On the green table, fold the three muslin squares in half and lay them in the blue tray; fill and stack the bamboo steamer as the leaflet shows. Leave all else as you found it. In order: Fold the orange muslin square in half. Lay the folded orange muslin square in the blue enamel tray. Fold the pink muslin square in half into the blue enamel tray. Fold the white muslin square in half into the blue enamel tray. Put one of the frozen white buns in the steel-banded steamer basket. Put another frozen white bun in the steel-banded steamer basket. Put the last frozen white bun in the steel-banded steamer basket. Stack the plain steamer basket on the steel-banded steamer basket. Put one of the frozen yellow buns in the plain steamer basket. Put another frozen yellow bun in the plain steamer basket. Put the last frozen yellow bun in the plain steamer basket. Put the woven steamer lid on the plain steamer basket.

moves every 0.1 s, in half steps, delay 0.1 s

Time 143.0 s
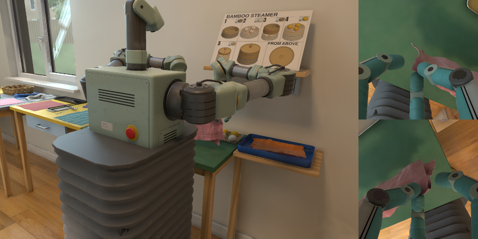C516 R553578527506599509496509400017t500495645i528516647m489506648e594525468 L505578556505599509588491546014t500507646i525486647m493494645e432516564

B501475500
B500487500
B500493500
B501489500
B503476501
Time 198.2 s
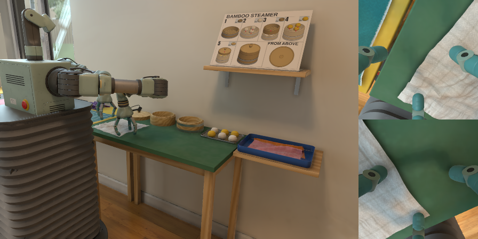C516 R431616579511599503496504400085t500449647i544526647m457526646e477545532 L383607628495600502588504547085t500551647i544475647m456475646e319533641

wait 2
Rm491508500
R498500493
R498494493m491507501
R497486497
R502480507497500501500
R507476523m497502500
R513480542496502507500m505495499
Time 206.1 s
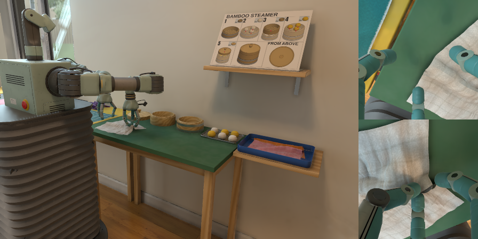C516 R432611598502600496495496400017t500495646i528516647m489506648e471542543 L383607628495600502588504547068t500551647i532481650m467481650e319533641

Li486508498m513508498
Li487507497m513507497
Lm509505498
hold
hold
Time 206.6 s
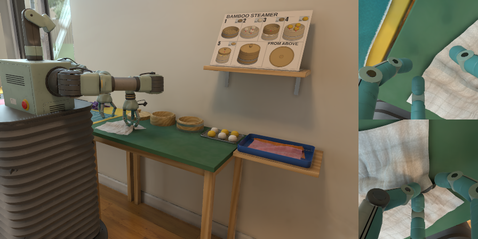C516 R432611598502600496495496400017t500495646i528516647m489506648e471542543 L383607628495600502588504547039t500551647i513492647m486492647e319533641

hold
L501498496501494498500
L504500493501490498500
L508502488501482498500
L512506485501476498500
L515508480501468498500
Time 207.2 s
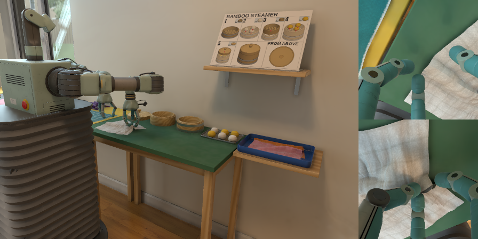C516 R432611598502600496495496400017t500495646i528516647m489506648e471542543 L384608627496600502586503551036t500551647i512493647m488493647e319533641

L520510477501462496500
L521510476501458496500
L522512474499454496500
L522512474499454496500
L524514474499456496500
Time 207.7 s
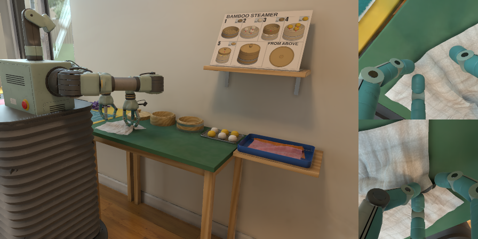C516 R432611598502600496495496400017t500495646i528516647m489506648e471542543 L388610623497600501571501570036t500551647i512493647m488493647e323537640

L522520474499462496500
L520524477501470496500
L515526482
L509524486501490498500
L505518491
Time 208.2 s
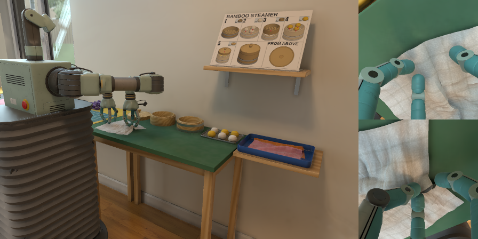C516 R432611598502600496495496400017t500495646i528516647m489506648e471542543 L392614619499600501552500585036t500551647i512493647m488493647e326543639

L500514494
L499508497
L498506499
hold
L498502499
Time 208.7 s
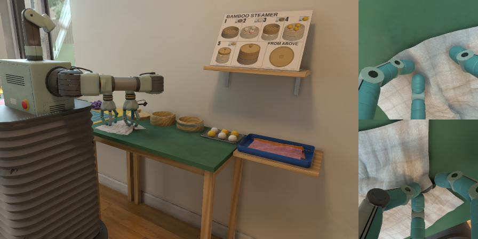C516 R432611598502600496495496400017t500495646i528516647m489506648e471542543 L393617618500600501551499586036t500551647i512493647m488493647e327545639

hold
hold
Lt500481500
hold
hold
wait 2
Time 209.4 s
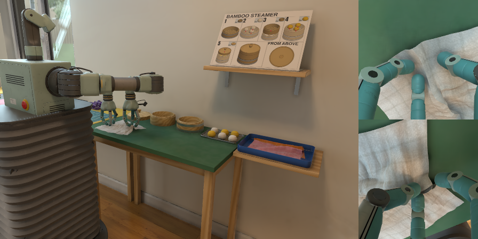C516 R432611598502600496495496400017t500495646i528516647m489506648e471542543 L393617618500600501551499586025t500534647i512493647m488493647e327545639

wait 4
Lt500488502
hold
Lt500485501
Lt500481497
Lt500479495
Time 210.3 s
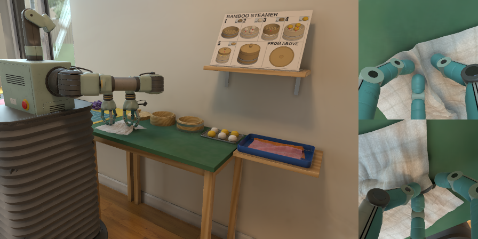C516 R432611598502600496495496400017t500495646i528516647m489506648e471542543 L394616619501600502551498586019t500525650i512493647m488493647e327545639

Lt500482495
hold
hold
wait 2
Li492505497m508504497
hold
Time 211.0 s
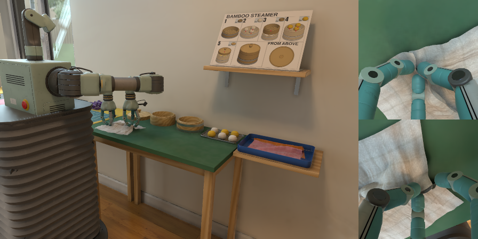C516 R432611598502600496495496400017t500495646i528516647m489506648e471542543 L393617618500600501551499586007t500508646i511493646m488493646e327545639

Li493505498m507504498
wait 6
L498500499
L498498499
L496494501
L496488501
L495482502
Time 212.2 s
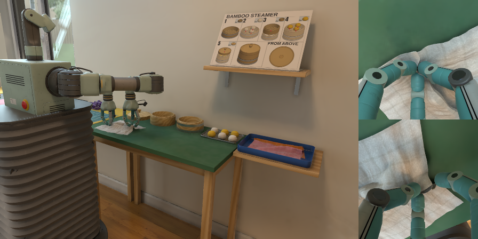C516 R432611598502600496495496400017t500495646i528516647m489506648e471542543 L393617618500600501551499586003t500509647i508495647m492494647e327545639

L497476503
L497474503
L496476505
L496478505
L496480507
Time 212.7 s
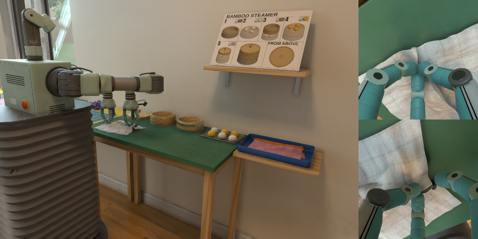C516 R432611598502600496495496400017t500495646i528516647m489506648e471542543 L393613619500600501551499586002t500508647i507495646m492495647e326542639

L496484505
L497486503
hold
hold
hold
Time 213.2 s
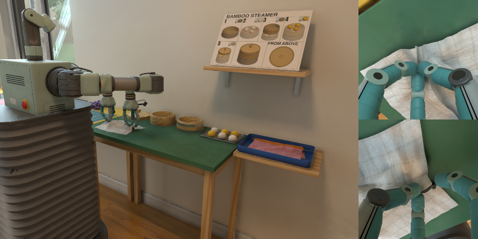C516 R432611598502600496495496400017t500495646i528516647m489506648e471542543 L392611620500600501551499586002t500508647i507495646m492495646e326541639

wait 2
R499492497 L498492499
R499486497 L498486499
R499476497 L498478499
R499468497501500498500 L498470499502502501500
R499460497 L498460499
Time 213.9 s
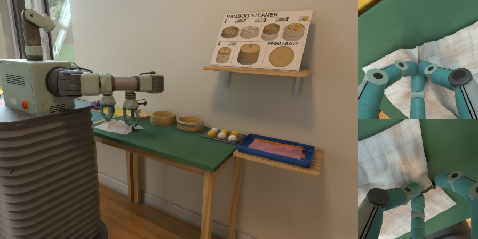C516 R432610598502600496495496400017t500495646i528516647m489506648e471541543 L392609620500600501551499586002t500508647i507495646m492495646e325540639

R499454497501500496500 L497452501503502503500
R499448497 L499448502
R499446497 L497446501503500503500
R499444497501498498500 L500444500
R499444497501498498500 L500444500504502501500
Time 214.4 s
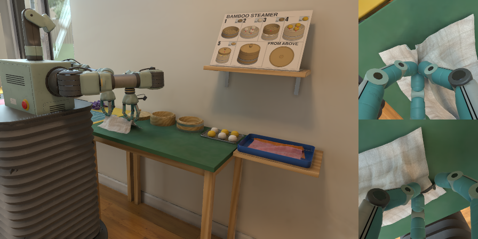C516 R433601598504600497495497400017t500495646i528516647m489506648e471535543 L392601621498600502551499586002t500508647i507495646m492495646e326533639

R499444497503498497500 L498444499
R499444497 L497444501504502501500
R499444497 L497446501
R499444497501500498500 L499444502503500503500
R499444497501500496500 L500446500
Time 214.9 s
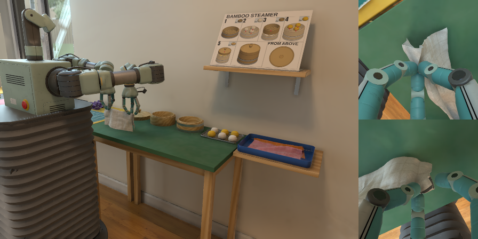C516 R433591597505600498495498400017t500495646i528516647m489506648e471528542 L392591621498600504552498585002t500508647i507495646m492495646e326526639

R499446497 L500444500503502503500
R499450497 L498450499
R499456497501498498500 L497456501
R498464499 L497466501502500501500
R498474499 L497472501
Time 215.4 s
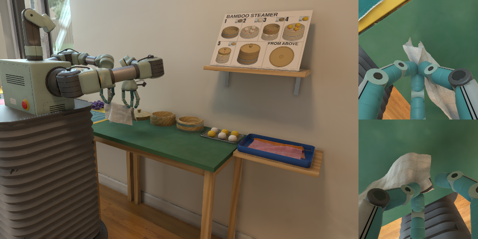C516 R433581597507600499495499400017t500495646i528516647m489506648e470522541 L392581622496600506553497585002t500508647i507495646m492495646e327519637

R498482499 L498482499
hold
hold
hold
hold
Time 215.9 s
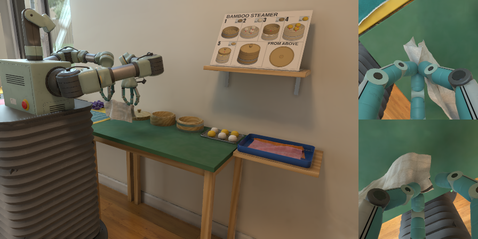C516 R433578597507600499496499400017t500495646i528516647m489506648e470519541 L392578622496600507553497585002t500508647i507495646m492495646e327516637

hold
hold
R499498497
hold
hold
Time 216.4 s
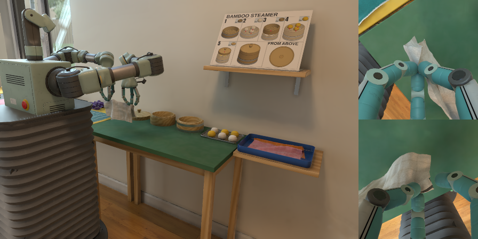C516 R433578597507600499496499400017t500495646i528516647m489506648e470519541 L392578622496600507553497585002t500508647i507495646m492495646e327516637

hold
hold
hold
hold
hold
B500497500
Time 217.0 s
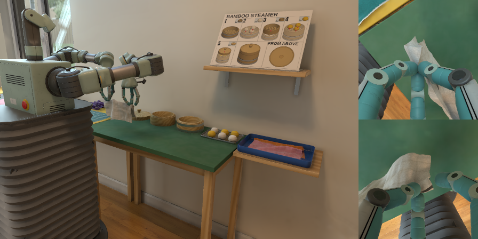C516 R433578597507600499496499400017t500495646i528516647m489506648e470519541 L392578622496600507553497585002t500508647i507495646m492495646e327516637

B500491500
B500483500
B501476500
B501469500
B501462499
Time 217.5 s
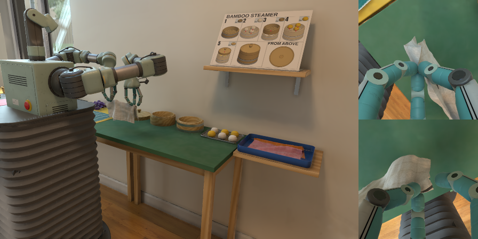C516 R439578594508600499496499400017t500495646i528516647m489506648e475519538 L398578618496600506553497585002t500508647i507495646m492495646e332516634

B500456499
B501450499
B501445500
B501440500
B501436499
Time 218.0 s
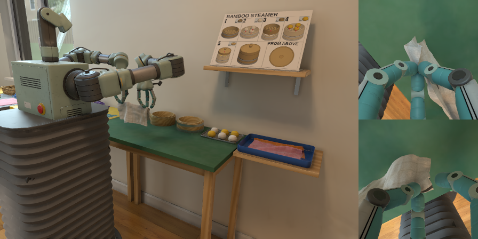C516 R460578581507600499496499400017t500495646i528516647m489506648e495519526 L419578605496600506553497585002t500508647i507495646m492495646e352516622

B501433499
B501430499
B501428499
B501426499
B501425499
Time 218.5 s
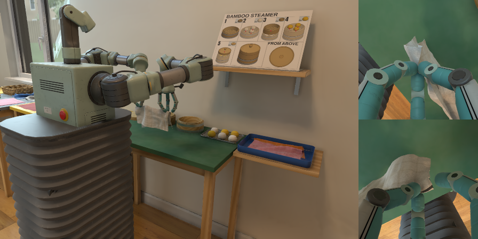C516 R491578562507600499496499400017t500495646i528516647m489506648e525519507 L450578587496600507553497584002t500508647i507495646m492495646e382516604

B501425499
B501426499
B502427499
B502429499
B501432499
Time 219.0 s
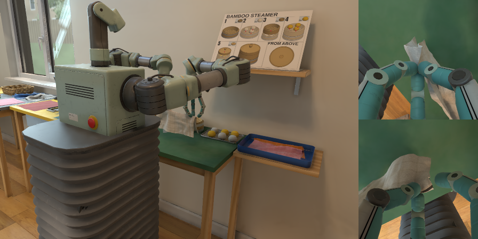C516 R524578542507600499495499400017t500495646i528516647m489506648e557519487 L483578567496600507554497584002t500508647i507495646m492495646e415516584

B501436500
B501440500
B501444499
B500449499
B501455500
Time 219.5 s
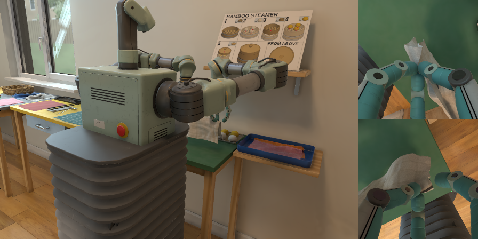C516 R551578525507600499495499400017t500495646i528516647m489506648e585519470 L510578550496600507554497584002t500508647i507495646m492495646e442516567

B501462500
B501468500
B500475499
B500482500
B500489500
